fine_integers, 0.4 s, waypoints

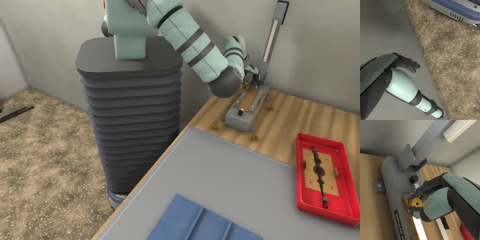R 450 -95 840, -1 1 -100, 100 -6 -1, 16, tips 15 26 104, 21 53 105, 6 56 105. L -103 384 500, -68 30 -67, -70 0 71, 81, tips 13 10 103, 18 -89 104, 3 -89 105. Base. Camera -2 -906 1366, 15 75 -64, 98 -17 3
44985,-9513,83985,-22823,-21411,0,1564,1451,2582,10430,2101,5261,10522,560,5552,10509,-10252,38358,49966,17150,-19438,-10512,8060,1272,1028,10333,1780,-8899,10427,345,-8949,10526,0,0,0

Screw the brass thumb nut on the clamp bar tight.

44970,-9640,83939,-29168,-11746,30,228,1258,3396,10241,1940,4878,10403,474,5120,10418,-10222,38363,49963,17157,-19435,-10524,8060,1268,1027,10333,1784,-8897,10428,344,-8946,10526,14,-4,-1
